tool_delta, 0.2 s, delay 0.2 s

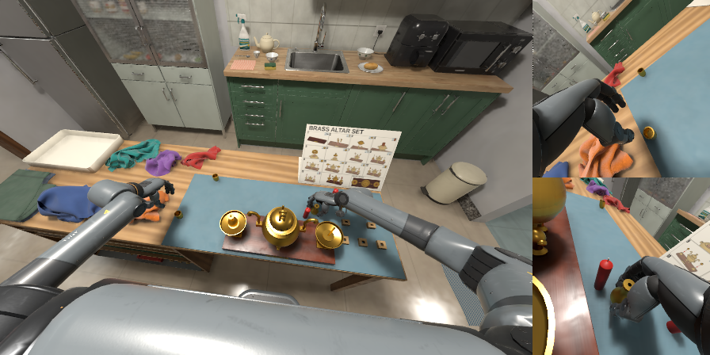R 224 742 373, -19 97 -16, -62 1 79, 31, tips 17 22 123, 26 69 124, 6 70 125, -13 41 60. L -399 611 360, 0 100 1, -14 1 -99, 46, tips 17 -16 124, 26 -78 125, 6 -78 125, -13 -40 67. Base. Camera 773, 0 80 60, 100 0 0

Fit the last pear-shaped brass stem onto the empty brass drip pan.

R505500482499500499485t501514497i500493498m500493498r500501497 L500500500500500500499t500500500i500500500m500500500r500500499
